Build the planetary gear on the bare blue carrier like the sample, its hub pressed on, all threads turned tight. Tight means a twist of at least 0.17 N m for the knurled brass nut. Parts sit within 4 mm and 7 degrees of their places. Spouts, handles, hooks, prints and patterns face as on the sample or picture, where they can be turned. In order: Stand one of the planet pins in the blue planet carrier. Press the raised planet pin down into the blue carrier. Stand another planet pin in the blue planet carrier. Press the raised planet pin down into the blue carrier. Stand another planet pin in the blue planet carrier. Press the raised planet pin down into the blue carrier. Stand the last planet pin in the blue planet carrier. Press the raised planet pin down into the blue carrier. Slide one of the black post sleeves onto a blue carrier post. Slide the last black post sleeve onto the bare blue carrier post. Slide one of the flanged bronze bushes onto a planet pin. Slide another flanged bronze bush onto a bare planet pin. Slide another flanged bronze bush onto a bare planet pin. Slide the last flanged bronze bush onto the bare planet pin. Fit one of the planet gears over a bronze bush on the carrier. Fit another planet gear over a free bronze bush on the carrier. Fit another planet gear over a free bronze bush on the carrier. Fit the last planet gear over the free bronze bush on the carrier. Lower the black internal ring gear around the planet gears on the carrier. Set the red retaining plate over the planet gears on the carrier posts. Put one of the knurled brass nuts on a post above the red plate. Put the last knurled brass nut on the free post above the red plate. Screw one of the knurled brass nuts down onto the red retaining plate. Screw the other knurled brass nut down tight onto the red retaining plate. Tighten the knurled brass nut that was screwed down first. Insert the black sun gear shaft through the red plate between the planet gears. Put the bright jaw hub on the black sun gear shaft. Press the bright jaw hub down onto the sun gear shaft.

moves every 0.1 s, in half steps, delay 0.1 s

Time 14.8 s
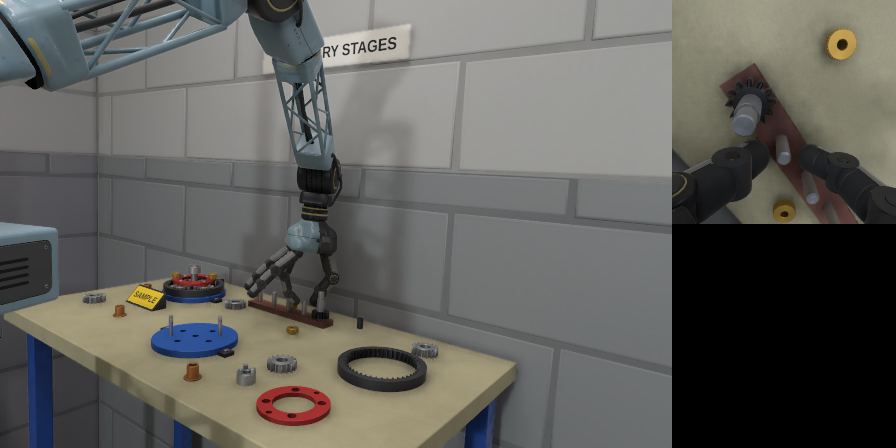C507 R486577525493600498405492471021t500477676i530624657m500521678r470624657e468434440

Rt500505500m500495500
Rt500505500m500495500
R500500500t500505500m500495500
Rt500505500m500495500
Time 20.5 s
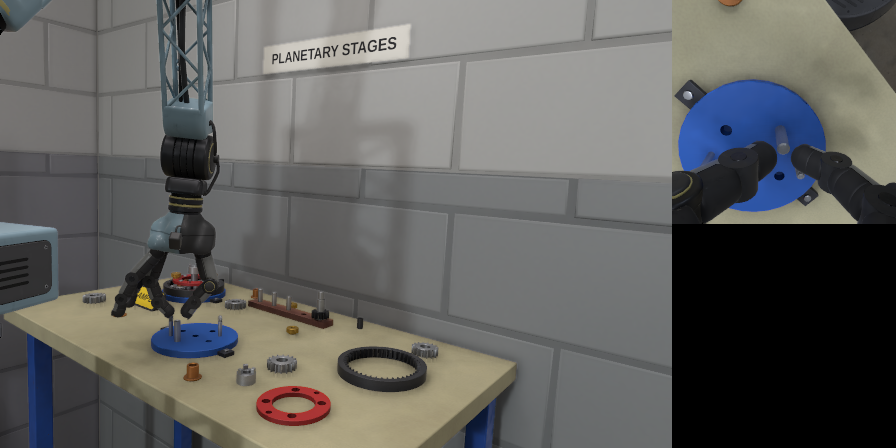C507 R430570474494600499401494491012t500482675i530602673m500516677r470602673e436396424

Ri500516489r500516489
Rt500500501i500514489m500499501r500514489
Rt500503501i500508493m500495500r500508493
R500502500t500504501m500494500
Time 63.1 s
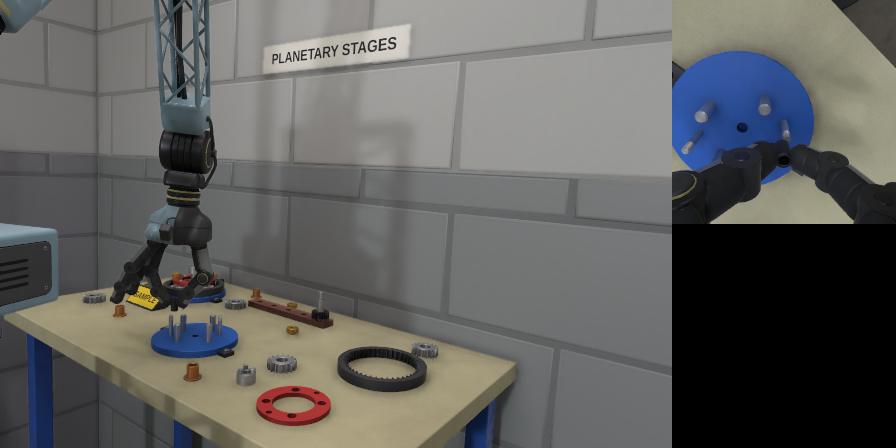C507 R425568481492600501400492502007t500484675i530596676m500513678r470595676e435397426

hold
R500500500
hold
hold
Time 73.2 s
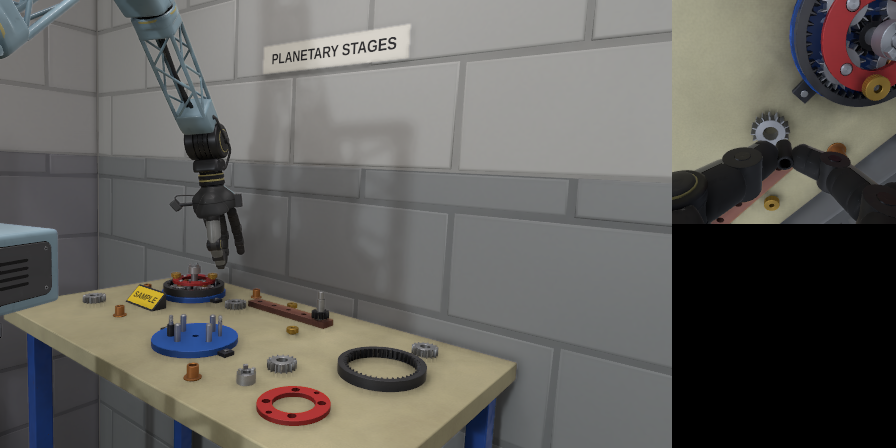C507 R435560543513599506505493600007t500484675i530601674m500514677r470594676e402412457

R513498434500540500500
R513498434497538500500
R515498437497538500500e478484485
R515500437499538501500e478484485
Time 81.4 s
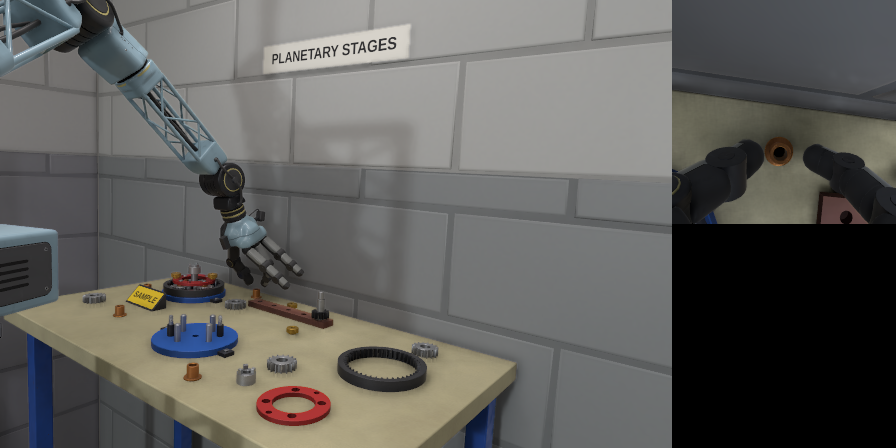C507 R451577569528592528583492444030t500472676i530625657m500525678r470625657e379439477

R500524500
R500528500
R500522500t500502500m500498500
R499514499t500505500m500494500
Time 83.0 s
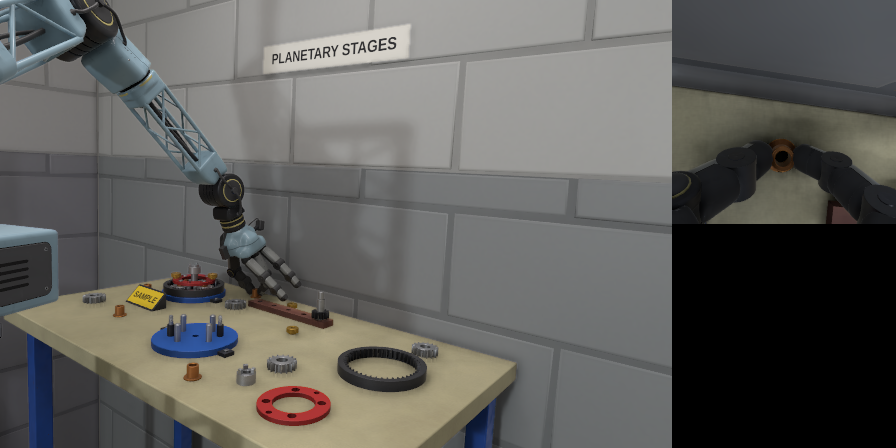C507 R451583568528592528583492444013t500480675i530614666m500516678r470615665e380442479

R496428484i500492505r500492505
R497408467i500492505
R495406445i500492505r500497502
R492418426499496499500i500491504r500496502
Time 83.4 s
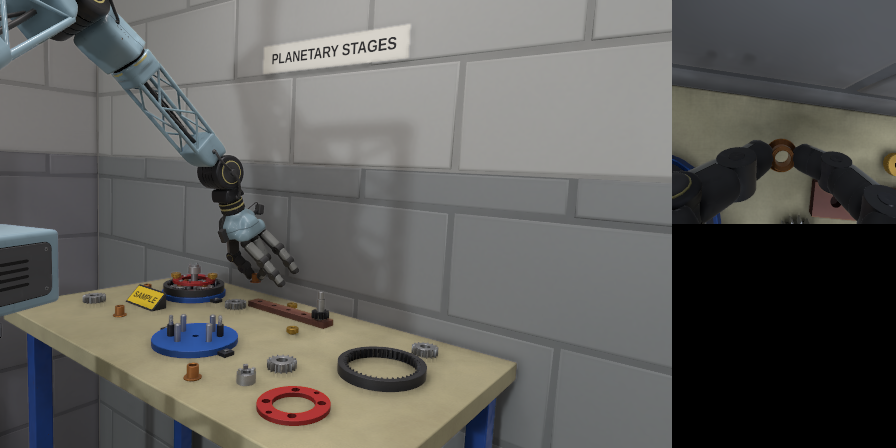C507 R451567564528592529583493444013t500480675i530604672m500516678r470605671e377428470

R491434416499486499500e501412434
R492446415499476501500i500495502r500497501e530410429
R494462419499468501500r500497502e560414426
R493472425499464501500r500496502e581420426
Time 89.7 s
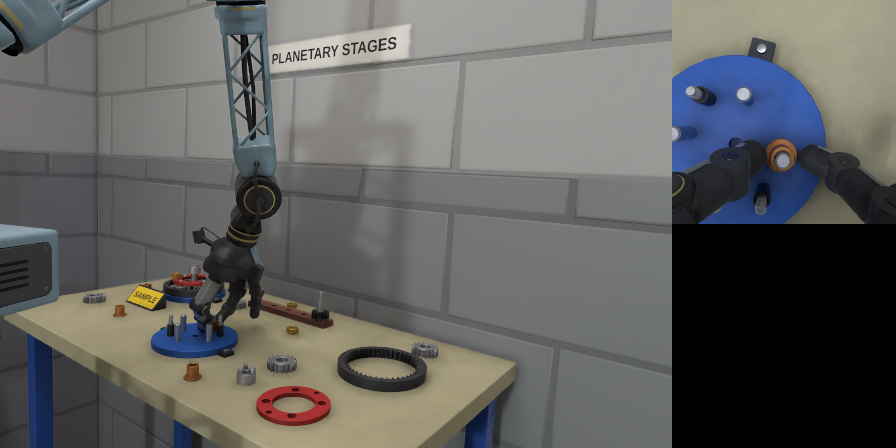C507 R443579490468592522546495588028t500473676i530607670m500524678r470606671e450409430

R490448509499494499500t500499500i500514490m500502500r500515489
R479430525497488497500i500510492r500513490
R461434549497480494500i500507494r500510492e433466507
R446452568496472490500e442484523
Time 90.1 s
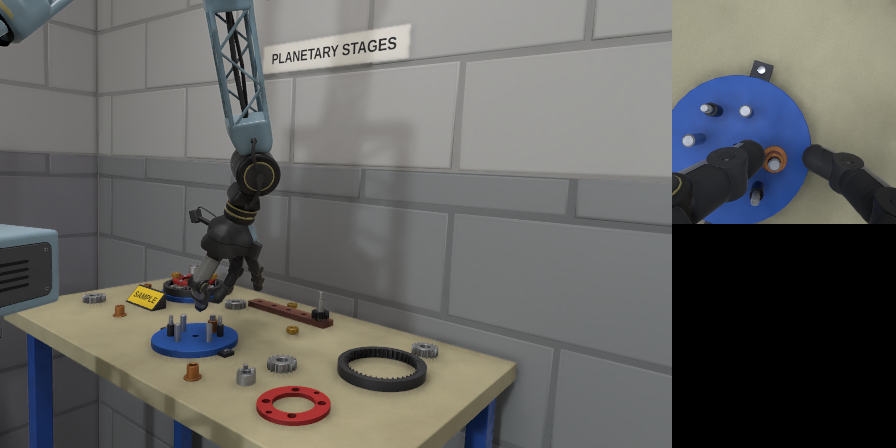C507 R439566495469593519539495592030t500473676i530622659m500525678r470622659e439401429

R439472581495466488500
R434480588496464487500
R430488589498464489500
R431490588499464487500
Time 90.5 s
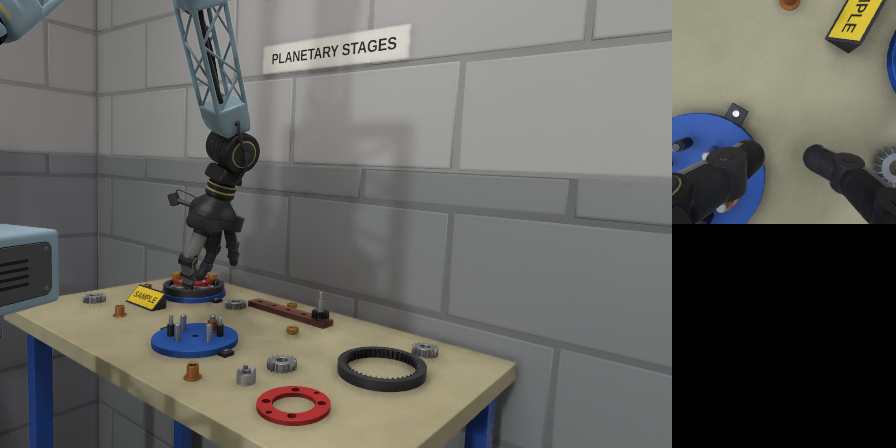C507 R425562513473596508514495599030t500472676i530624657m500526678r470624657e426403439

R433496586500464489500
R431498585502464487500
R431502585502464487500
R431502585502464487500
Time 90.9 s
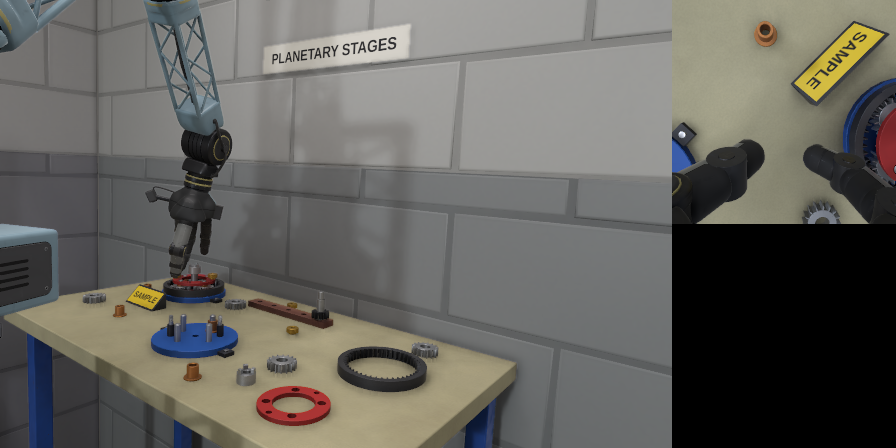C507 R411561531481598502487495599030t500472676i530624657m500526678r470624657e414408451

R433506586505464487500
R434510585506464489500
R433514583506464489500
R431516585506464489500
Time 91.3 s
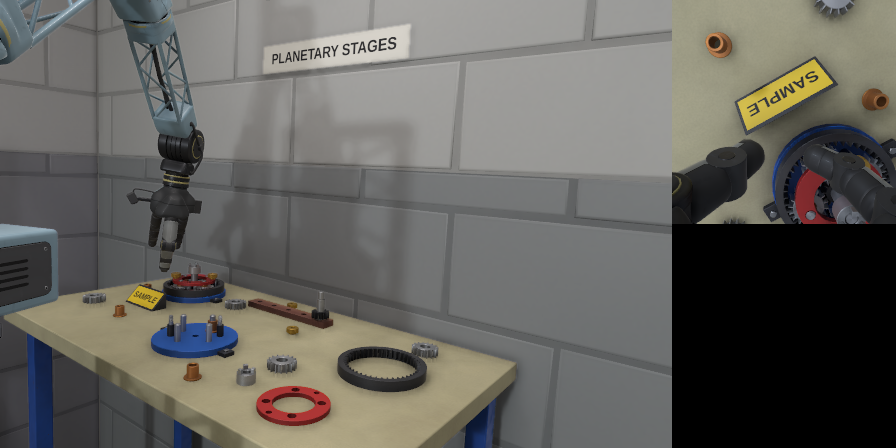C507 R397563549488599500460495592030t500472676i530624657m500526678r470624657e403417462

R433522583506466489500
R436528581509466489500
R448538564509472492500
R461542546506480495500
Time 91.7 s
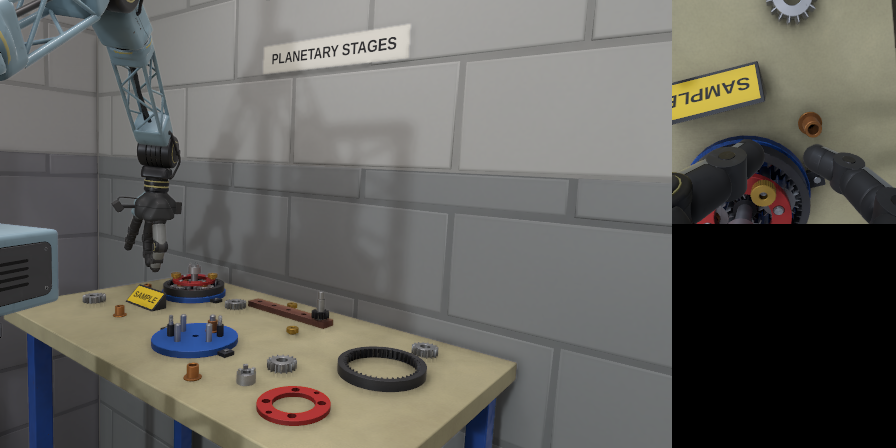C507 R384569565496600502439495579030t500472676i530624657m500526678r470624657e394429472

R480538526504488496500
R494530511
R500516500
hold
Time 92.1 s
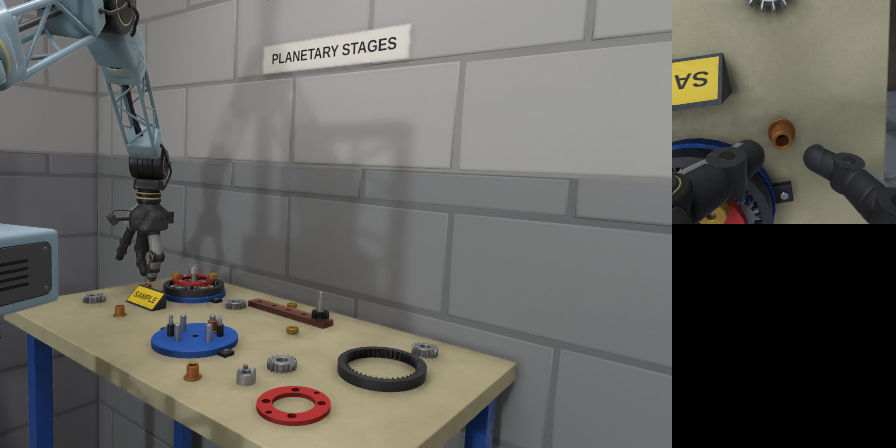C507 R381576569497600504435496576030t500472676i530624657m500526678r470624657e392435475

hold
hold
R499516501
R500532503
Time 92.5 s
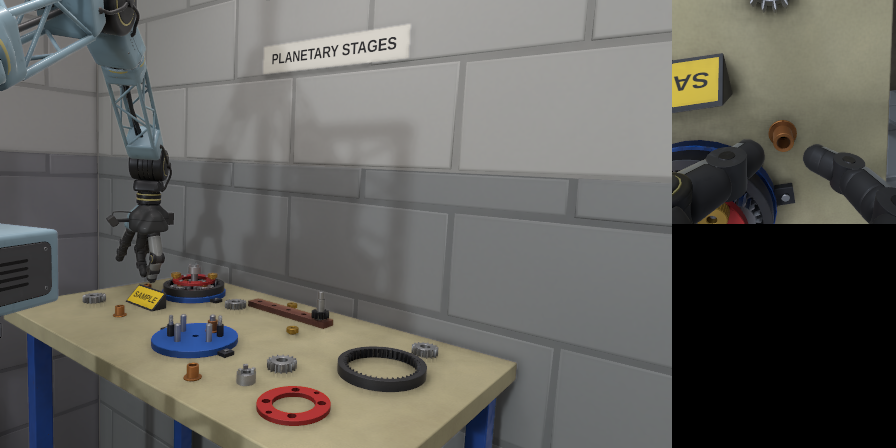C507 R381577569497600504435495576030t500472676i530624657m500526678r470624657e392435475

R500538503499500501500
R500530500t500502500m500498500
R500518497t500505500m500495500
R500508500t500505500m500495500
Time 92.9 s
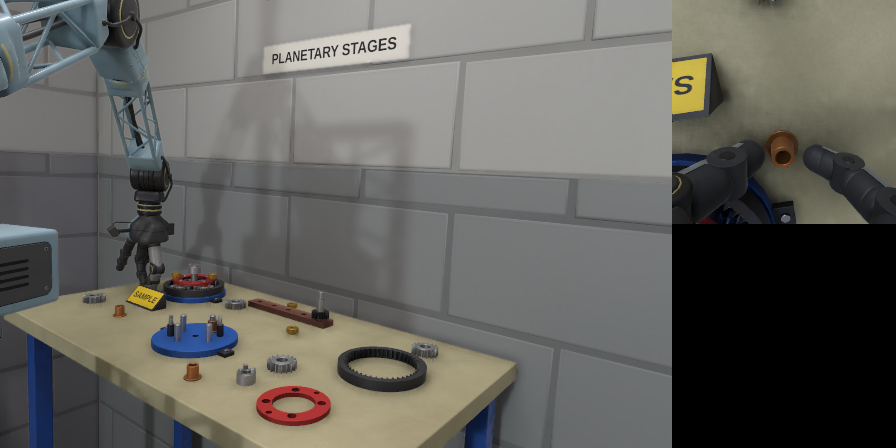C507 R381583569497600503435495576027t500474676i530624657m500524678r470624657e392440478

Rt500505500m500495500
Rt500505500m500495500
Rt500505500m500495500
Rt500505500m500498500
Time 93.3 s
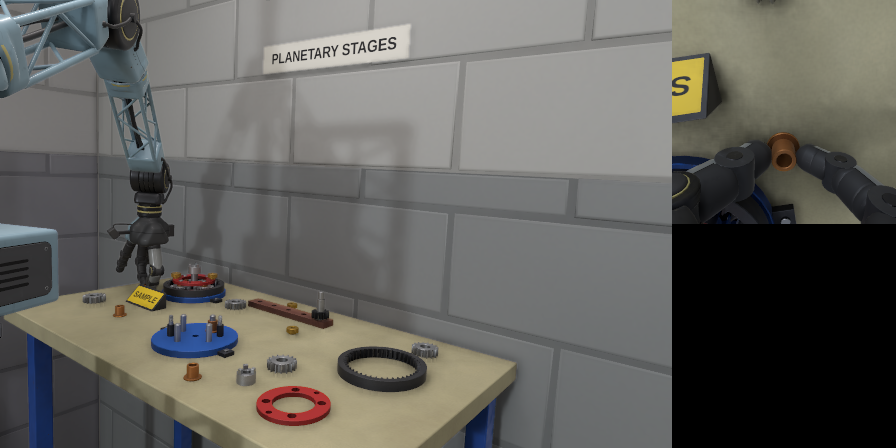C507 R381584569497600503435495576017t500479676i530624657m500519679r470624657e392440478

Rt500505498i500499501m500492497r500499501
Rt500509496i500493506m500484493r500494505
Rt500513494m500477490r500493506
Ri500492506r500492506
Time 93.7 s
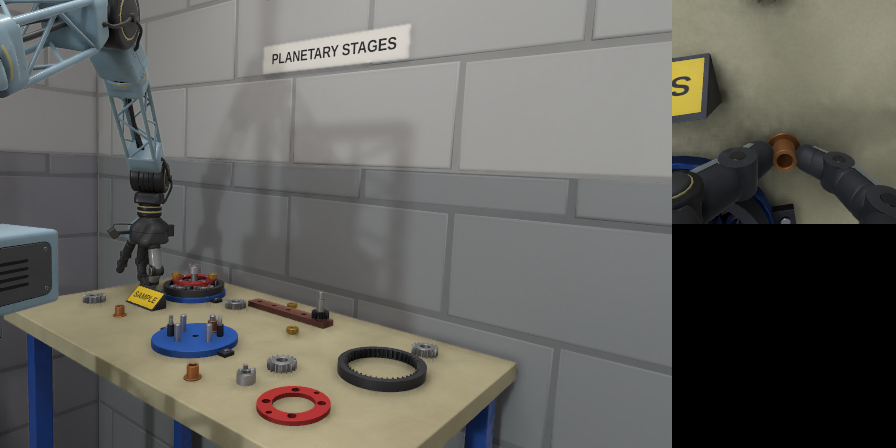C507 R381584569497600503435495576013t500481676i530619662m500517678r470620661e392440478

Rt500513495i500492506m500478491r500492506
R500488500i500492506r500492506
R502472496i500492505r500492505
R509450483i500492505r500492505
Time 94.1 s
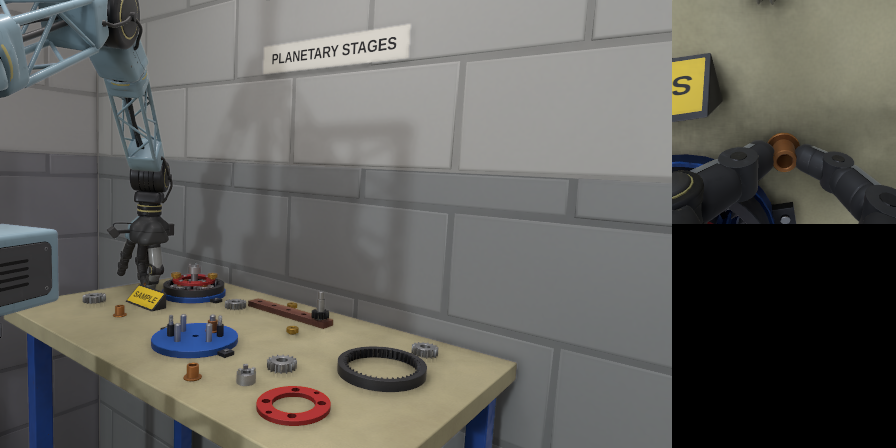C507 R381581569497600503435495576013t500481675i530610668m500517678r470610668e392438477

R520434465500498500500i500492505r500492505
R535436441500496500500i500492505r500492505
R549448420499494501500i500493504r500492504
R555464409499492501500
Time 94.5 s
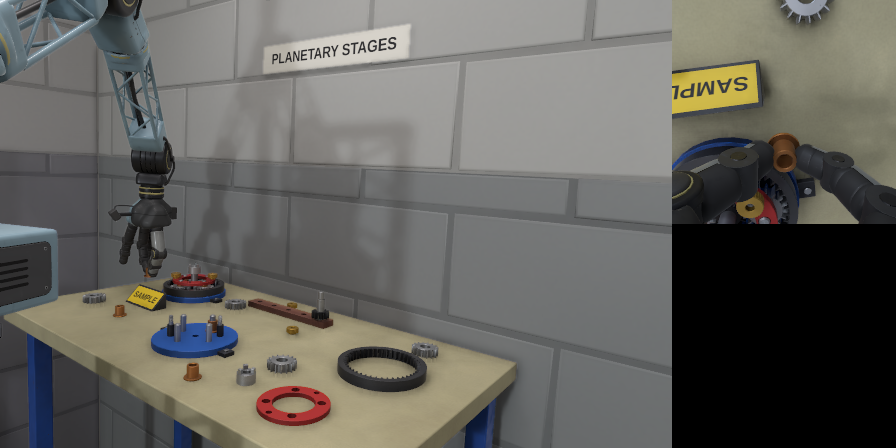C507 R388569557496600504433495574013t500481675i530600674m500517678r470600674e397423467

R556474405499492501500r500495502
R557484402497494500500
R559488402497494500500
R558494403497492500500
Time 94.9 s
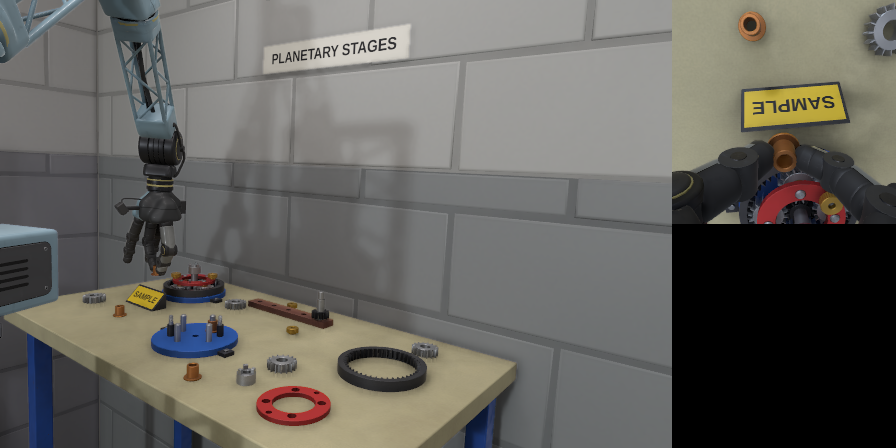C507 R400565537496600504429495571013t500481675i530599675m500517678r470596676e405411455

R558498403497492500500
R558502403497492500500e530466453
R559504402497494500500e532468455
R559506402497494500500e534472458
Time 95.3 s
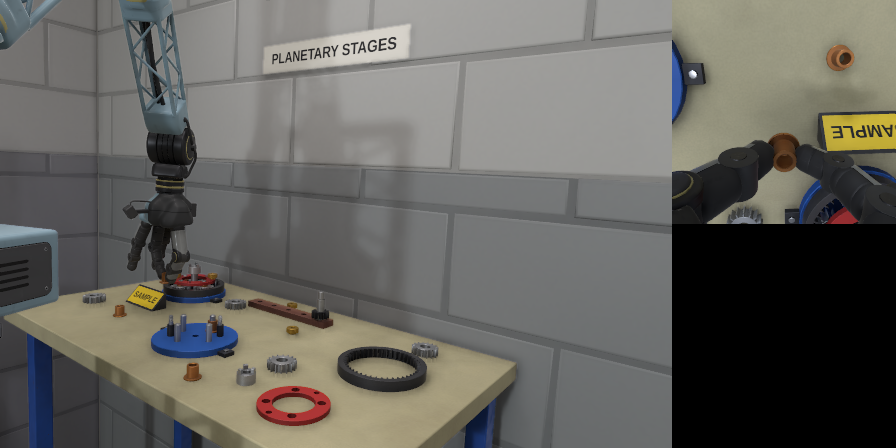C507 R412565517496600503425495566013t500481675i530599675m500517678r470596676e412403445

R558510403497492500500e536476459
R555514409499492501500e536482462
R549516414499494501500e535488468
R541516430497496500500e529492476
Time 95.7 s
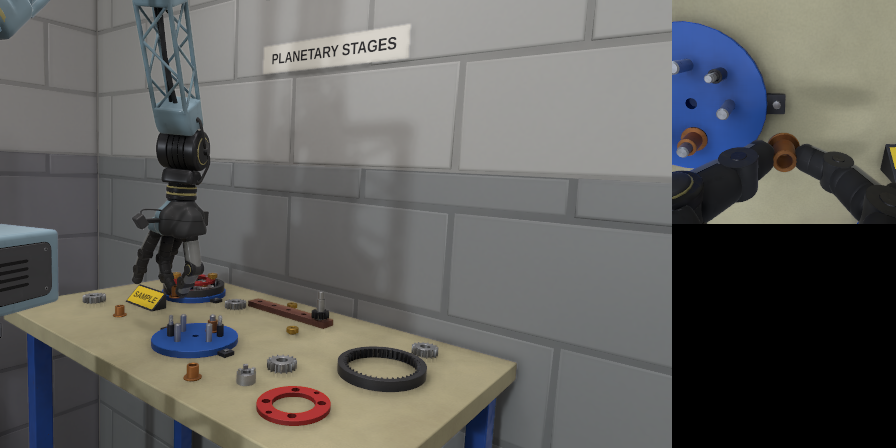C507 R422567499495600502422495563013t500481675i530599675m500517678r470596676e418399439

R532516446497496500500
R521516467
R511514479
hold
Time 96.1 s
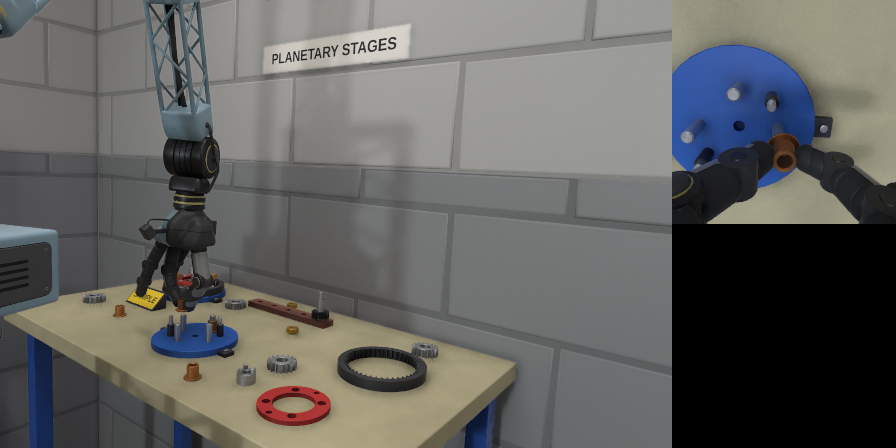C507 R428571489495600501421495561013t500481675i530599675m500517678r470596676e425399435

R500502500
hold
R500500500
hold
R500502500
R500504500501500499500
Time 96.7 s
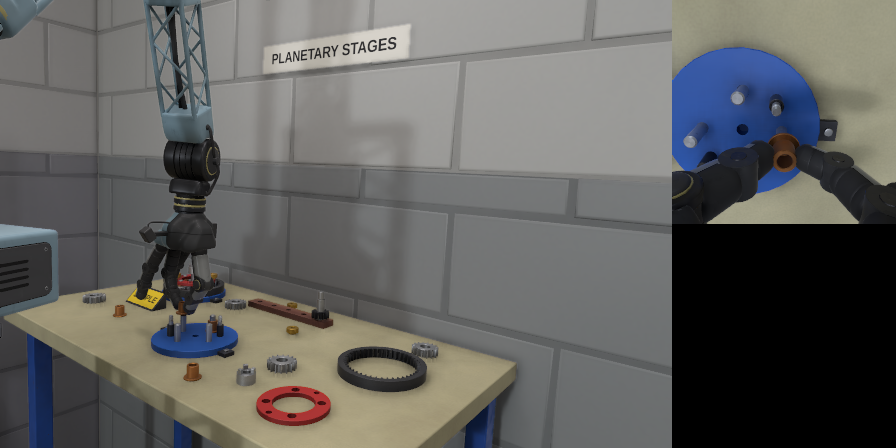C507 R428571488495600501421496561013t500481675i530599675m500517678r470596676e424399435

R500506500
R499508499
R501510499
R501512499
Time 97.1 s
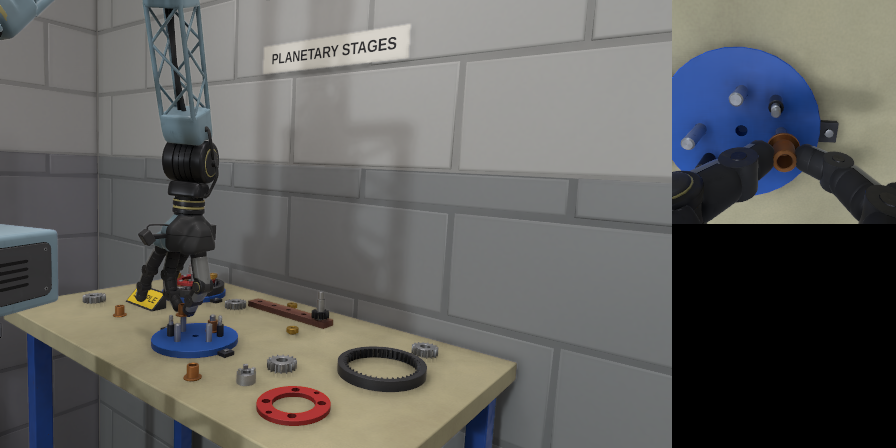C507 R428573488495600501421496561013t500481675i530599675m500517678r470596676e424400437

R499512499
R499510499
R500510497
R500512497
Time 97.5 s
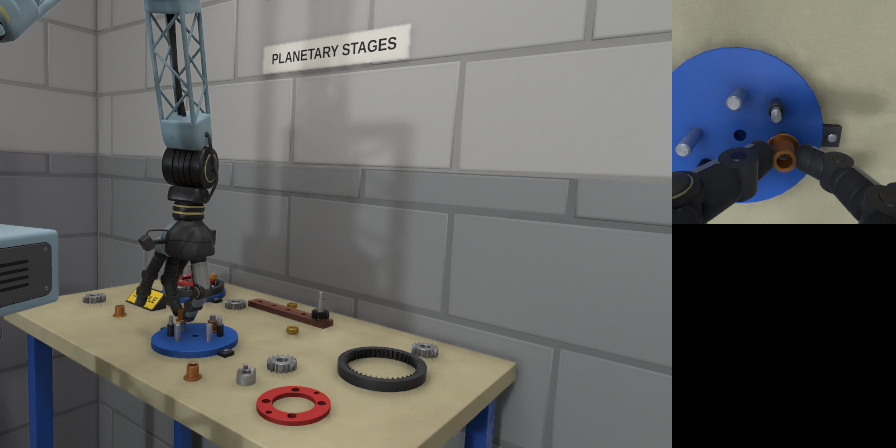C507 R428575488496600501421496561013t500481675i530599675m500517678r470596676e425401438

R499512499
R499510499
R500510500
R500510500
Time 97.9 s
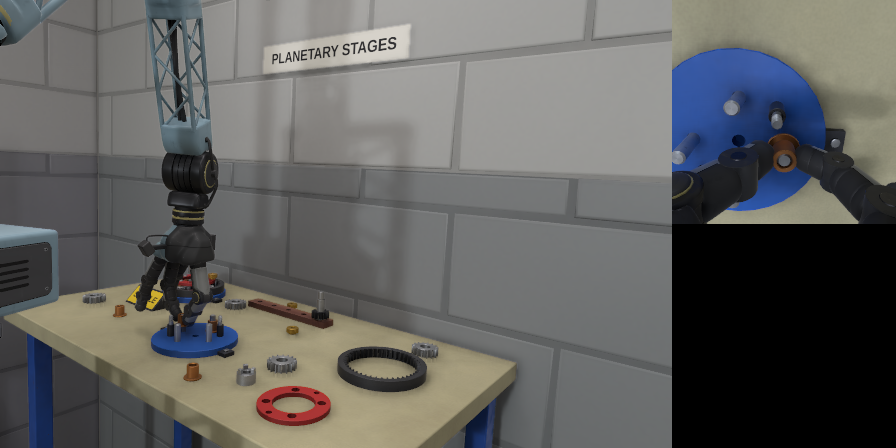C507 R428578488496600501421496561013t500481675i530599675m500517678r470596676e425403440

R500512500
R499510499
R499508499
R500506500
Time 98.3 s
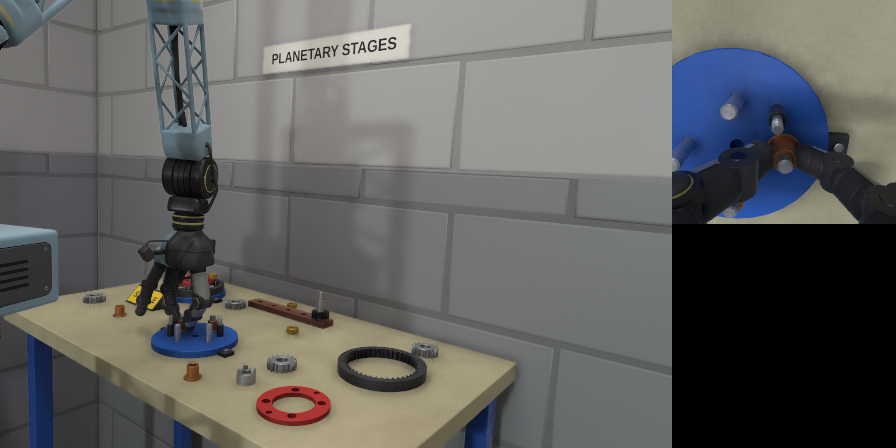C507 R428580488496600501421496561013t500481675i530599675m500517678r470596676e426404442

hold
hold
R499500499t500510496i500499500m500483493r500499500
Rt500503499m500494498
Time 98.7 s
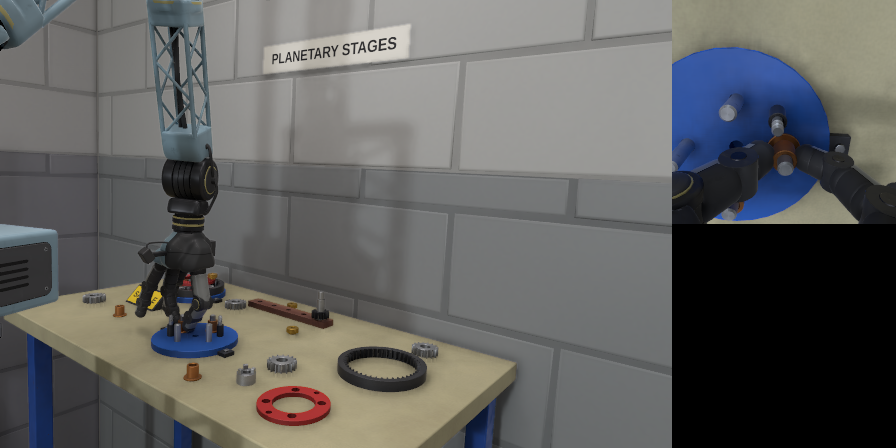C507 R428581488496600501421496561013t500481675i530598675m500517678r470595676e426405442

Rt500499500i500501500m500501500r500501500
R500500500i500501500r500501500
Rt500499500
Rt500499500m500500499
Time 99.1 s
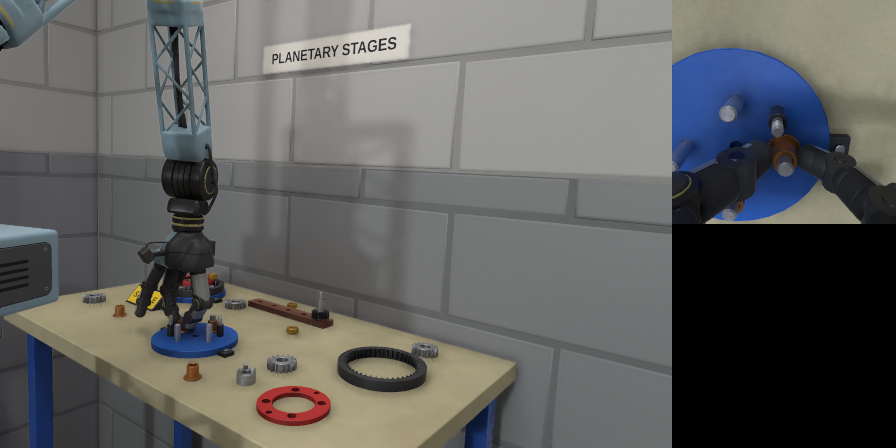C507 R428581488496600501421496561017t500479676i530599675m500519678r470596676e426405442

Rt500497500m500502500
R500498500t500494500i500508495m500505500r500509495
R500490500i500514491r500517490
R500476500t500499500i500519487m500501500r500517490
R496450501500498500500t500497500i500516489m500503500r500515490
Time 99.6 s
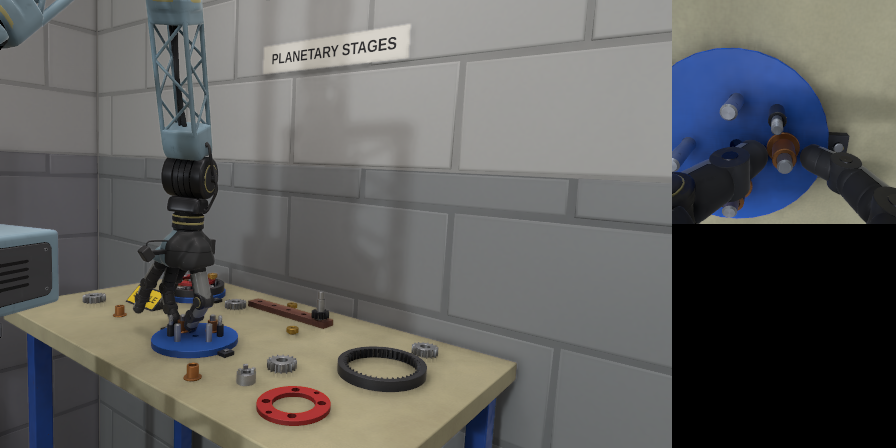C507 R428578488496600501421496561026t500474676i530611667m500524678r470610668e425403440

R487430507500496500500i500512491m500502500r500512491
R462432527500490500500i500507494r500510492
R431452547500482500500
R412480561500476500500i500504496r500504497
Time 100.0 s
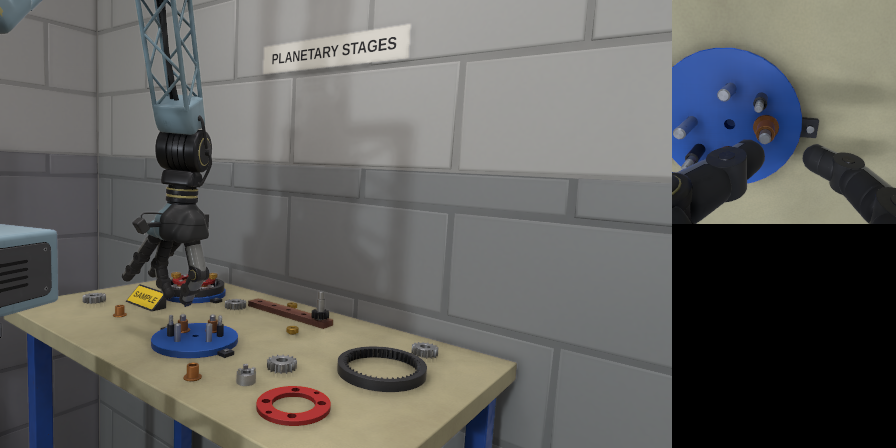C507 R421565493496600501417495555030t500472676i530621660m500525678r470623658e419396433

R407498564500474500500
R408512563500474500500i500503497
R409520564503476500500i500503497
R413528559503476500500
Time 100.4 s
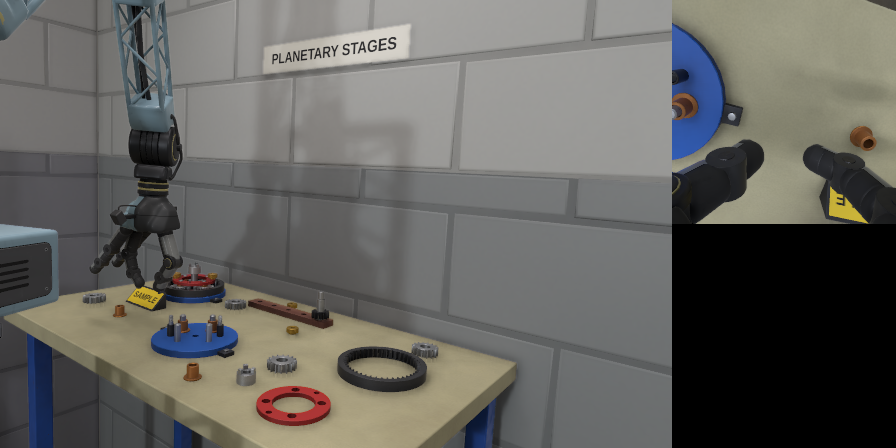C507 R401567507496600501408496539030t500472676i530620661m500525678r470625657e411401443

R420530555501478501500i500503497
R434530544501482501500
R450528535503486500500i500503497
R469524520503492500500i500503497
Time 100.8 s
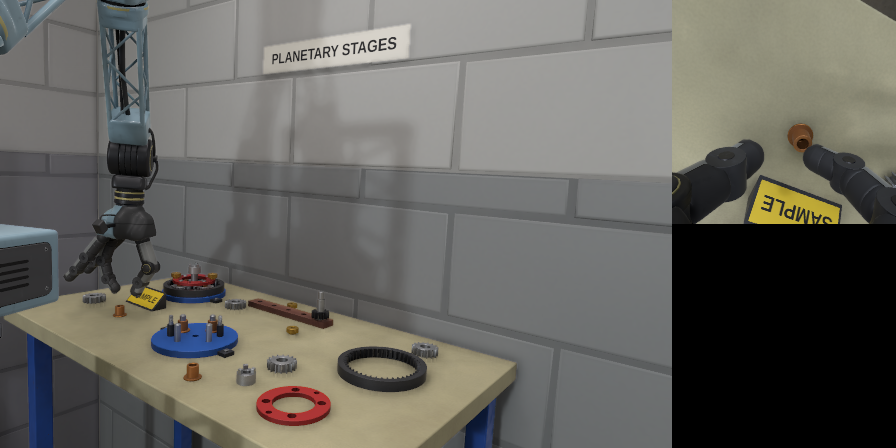C507 R387573516496600501403496525030t500472676i530619662m500525678r470625657e405408453

R484518512501496501500i500503497
R496510504i500503497
hold
hold
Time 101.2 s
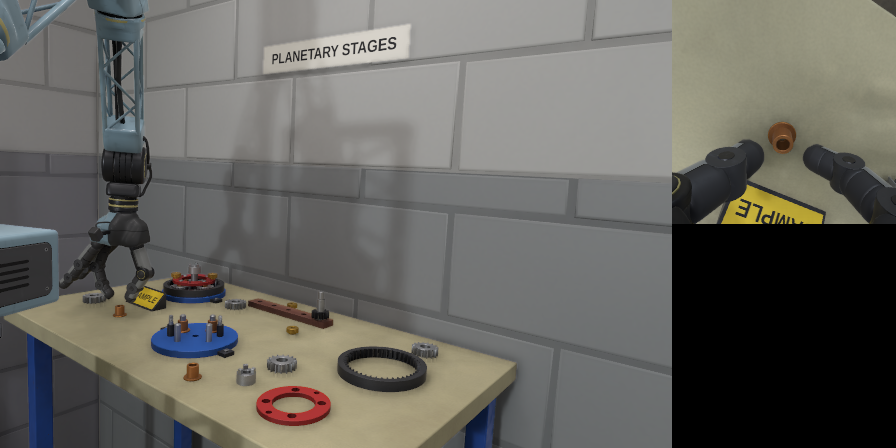C507 R384576518495600501403495524030t500472676i530616664m500525678r470625657e405410455

R501500499
Ri500506495
hold
R500506500
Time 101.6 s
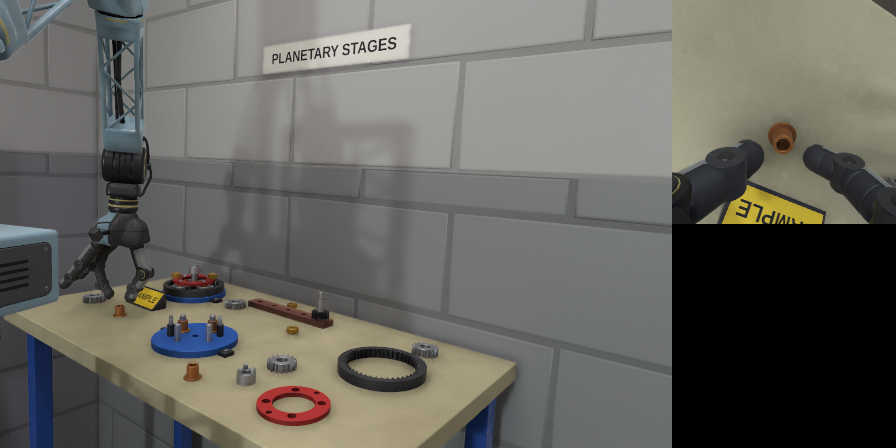C507 R385576518495600501403495524030t500472676i530617663m500525678r470625657e405410455

R500522503i500505496
R500534503i500505496
R500534503i500505496
R499524501t500503500i500504496m500497500
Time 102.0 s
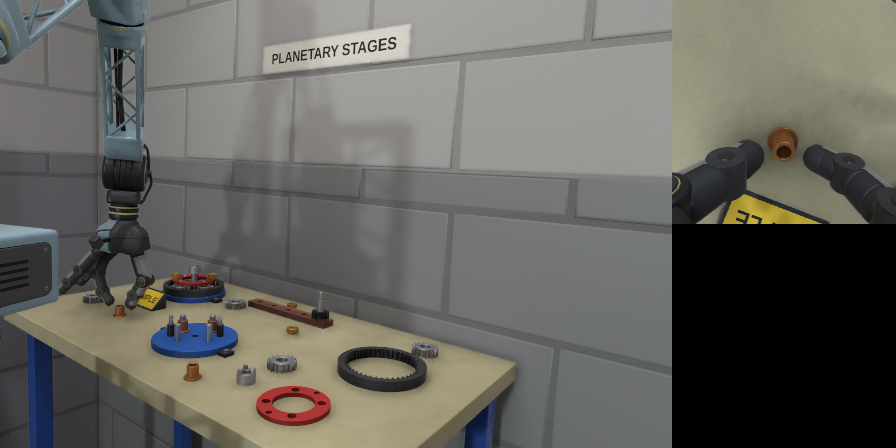C507 R385582518495600501403495524030t500472676i530622659m500525678r470625657e405414458

R499514501t500505500m500495500
R499508499i500502498
Rt500505500m500495500
Rt500505500m500495500
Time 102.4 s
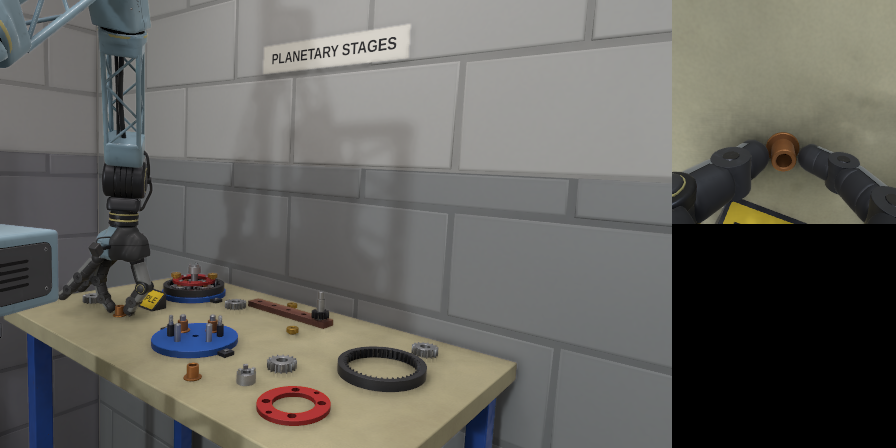C507 R384584518495600501403495524021t500477676i530621660m500520678r470625657e404415460

Rt500505500m500495500
Rt500505500m500495500
Rt500504498i500502498m500493497r500499501
Rt500509496i500499501m500485493r500495504
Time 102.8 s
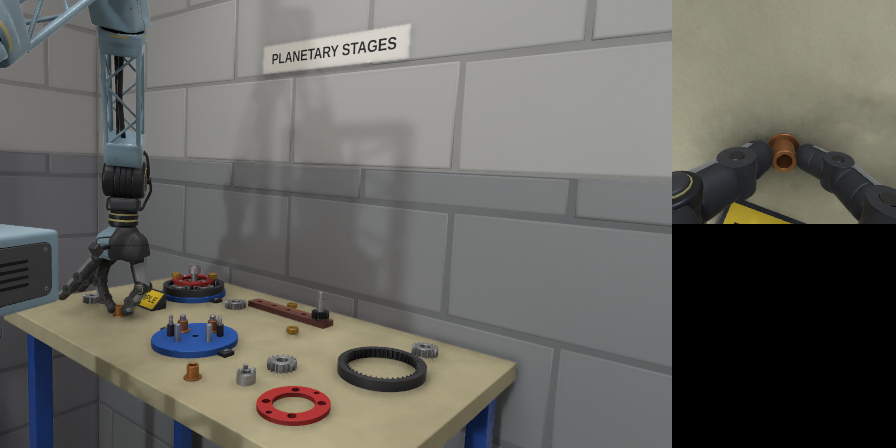C507 R384584518495600501403495524015t500480676i530621660m500518679r470625657e404415460

Rt500513494i500495504m500478490r500492507
Ri500492506r500493506
R501492499t500514495i500492506m500479491r500492506
R503478497i500492506r500492506
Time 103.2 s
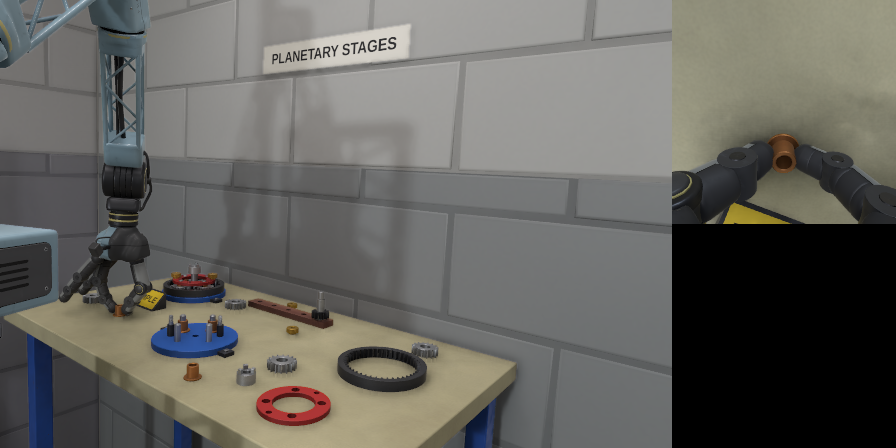C507 R384583518495600501403495524013t500481675i530614666m500517678r470616664e404415459

R516464485500498500500t500513495i500492505r500492505
R540454461500496500500r500492505e519458456
R563452442500494500500i500497502r500493505e532450443
R574456430499492499500i500495503r500492505e544452438
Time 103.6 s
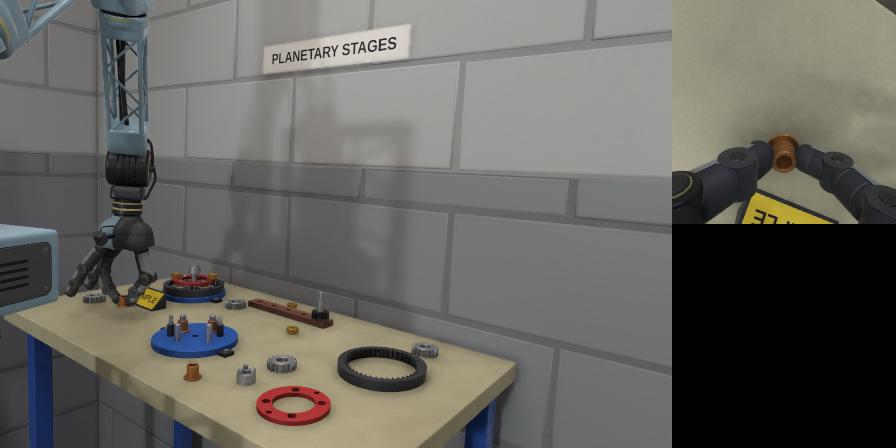C507 R392575511495600501402495521013t500481675i530606671m500517678r470607671e408407451

R577464427499492499500r500495502e548458437
R580468424497492500500i500498501r500501499e547462435
R578472423497492500500i500498501r500499500
R581476423497494500500r500496502
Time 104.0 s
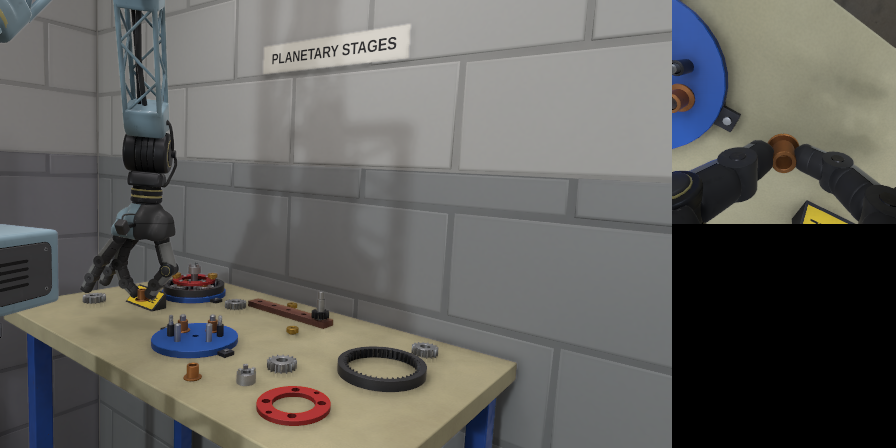C507 R408568495495600500401495515013t500481675i530602673m500517678r470603673e418398437

R581482423499494499500
R581488423499492499500
R572502428499492499500i500498501r500497501
R559520443497494500500
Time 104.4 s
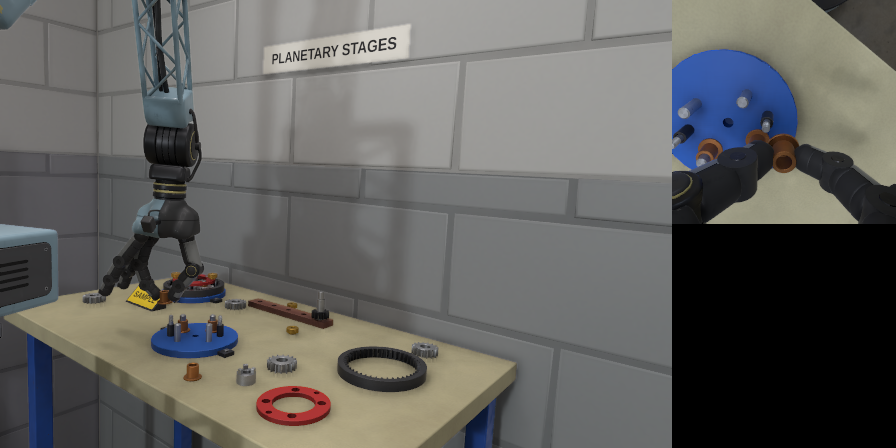C507 R425565479496600500401496510013t500481675i530601674m500517678r470598675e427393425

R540530463r500497501
R518530484
R504522496
hold
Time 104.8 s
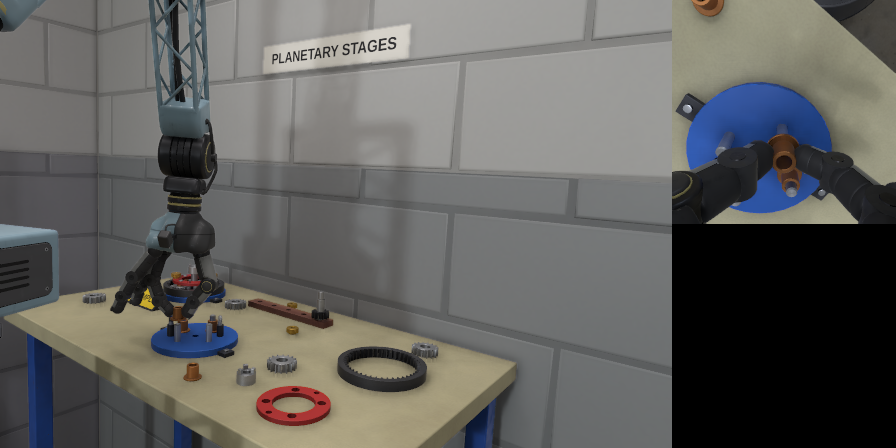C507 R430571474496600499400496508013t500481675i530600675m500517678r470595676e431396427

hold
hold
hold
R500500500
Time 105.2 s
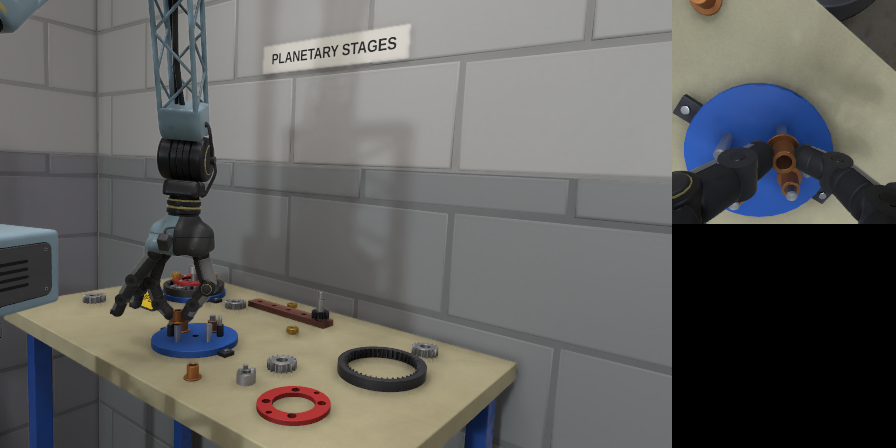C507 R430571474496600499400496509013t500481675i530600675m500517678r470595676e431397427

R499502499
R499506499
R499510499
R500510500
R500510500500498500500
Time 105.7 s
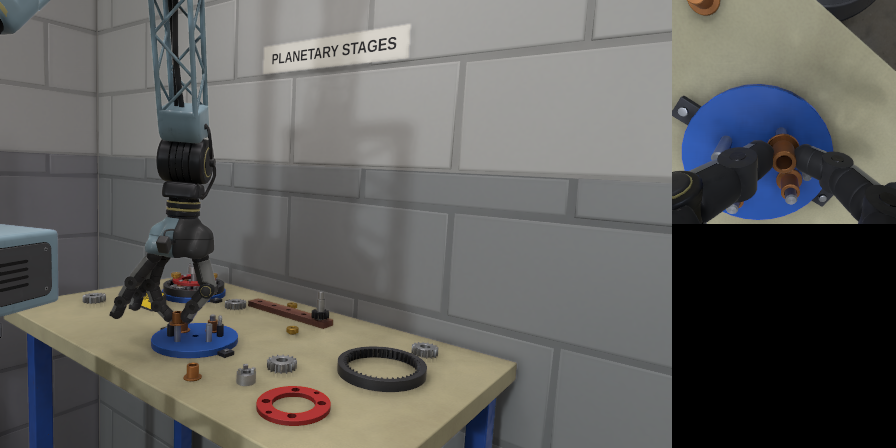C507 R430573474496600499400496509013t500481675i530600675m500517678r470595676e431398429

R500510500
R500512497
R500510497
R500510497
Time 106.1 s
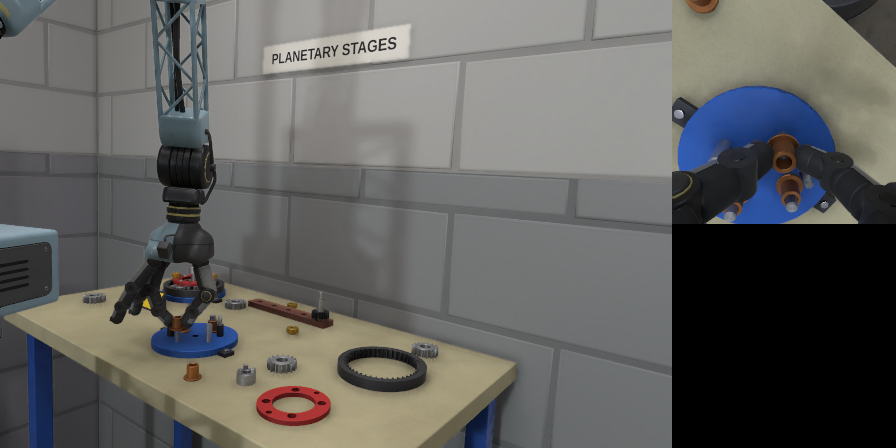C507 R430575474496600499400496508013t500481675i530600675m500517678r470595676e432399431

R501510499
R501512499
R500512500
R500510500
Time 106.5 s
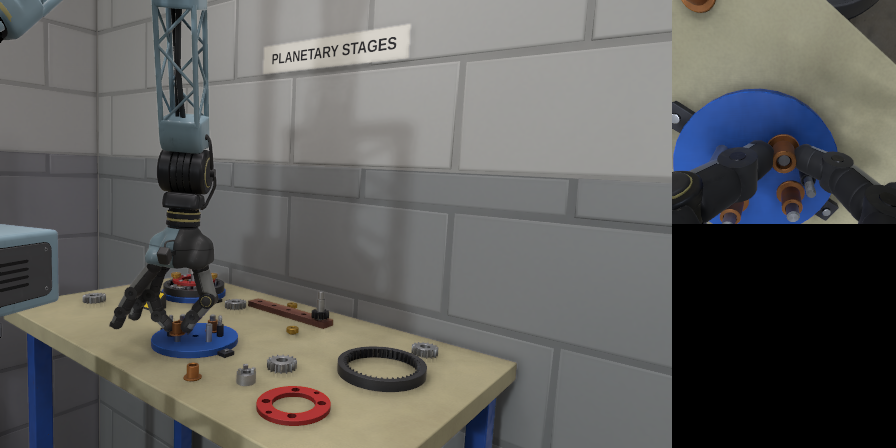C507 R430577474496600499400496508013t500481675i530600675m500517678r470595676e432400432

R500510500
R500510500
R500510500
R499508499
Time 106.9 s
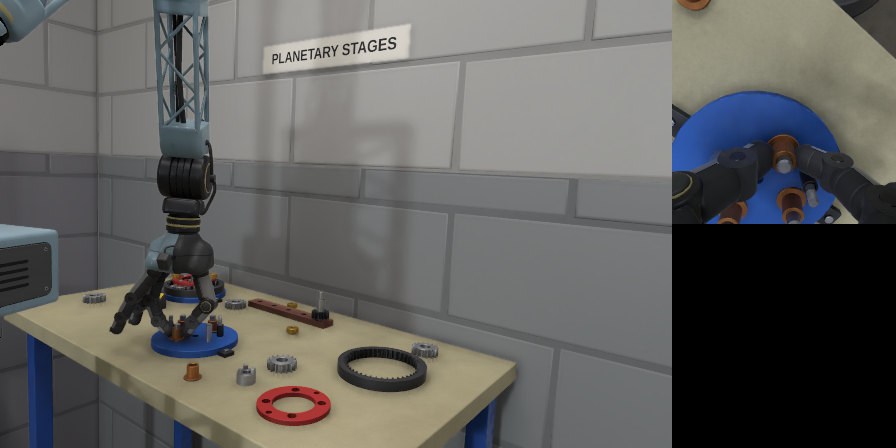C507 R430580474496600499400496508013t500481675i530600675m500517678r470595676e433402435

hold
R500502500
hold
hold
